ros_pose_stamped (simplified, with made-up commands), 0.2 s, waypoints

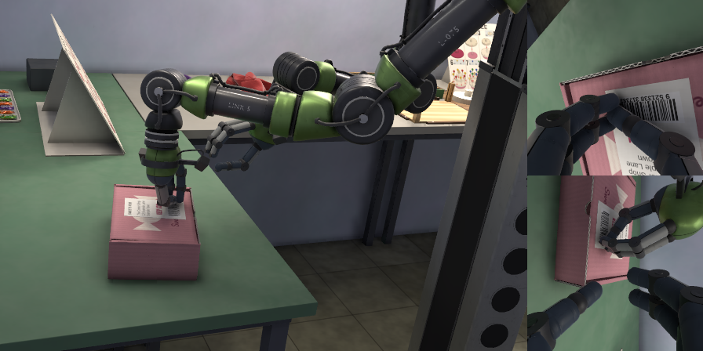R 494 -41 153, 81 30 -50, 47 18 87, 24, tips 0 -21 146, 12 20 147, -12 20 146. L 582 21 87, -23 -45 -86, 29 82 -50, 0, tips 0 1 144, 12 -5 147, -12 -4 147. Base. Camera 662 1207 650, -19 -90 -38, -98 16 13
right_pose: {position: {x: 0.4937, y: -0.0409, z: 0.1527}, orientation: {x: 0.493, y: 0.712, z: 0.411, w: 0.285}}
right_gripper: {position: 0.0236}
right_thumb: {thumb_x: 0.0000, thumb_y: -0.0209, thumb_z: 0.1456}
right_index: {index_x: 0.0115, index_y: 0.0198, index_z: 0.1466}
right_middle: {middle_x: -0.0115, middle_y: 0.0200, middle_z: 0.1464}
left_pose: {position: {x: 0.5816, y: 0.0210, z: 0.0874}, orientation: {x: -0.173, y: -0.950, z: 0.249, w: 0.076}}
left_gripper: {position: 0.0000}
left_thumb: {thumb_x: 0.0000, thumb_y: 0.0011, thumb_z: 0.1439}
left_index: {index_x: 0.0115, index_y: -0.0050, index_z: 0.1467}
left_middle: {middle_x: -0.0115, middle_y: -0.0044, middle_z: 0.1474}
base: {forward: 0.0000, left: 0.0000, turn_left: 0.000}

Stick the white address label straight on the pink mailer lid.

right_pose: {position: {x: 0.4943, y: -0.0410, z: 0.1528}, orientation: {x: 0.493, y: 0.712, z: 0.411, w: 0.285}}
right_gripper: {position: 0.0239}
right_thumb: {thumb_x: 0.0000, thumb_y: -0.0210, thumb_z: 0.1452}
right_index: {index_x: 0.0115, index_y: 0.0201, index_z: 0.1467}
right_middle: {middle_x: -0.0115, middle_y: 0.0201, middle_z: 0.1464}
left_pose: {position: {x: 0.5818, y: 0.0205, z: 0.1102}, orientation: {x: -0.172, y: -0.951, z: 0.246, w: 0.078}}
left_thumb: {thumb_x: 0.0000, thumb_y: -0.0008, thumb_z: 0.1432}
left_index: {index_x: 0.0115, index_y: -0.0006, index_z: 0.1450}
left_middle: {middle_x: -0.0115, middle_y: 0.0031, middle_z: 0.1447}
base: {forward: 0.0001, left: 0.0000, turn_left: 0.001}
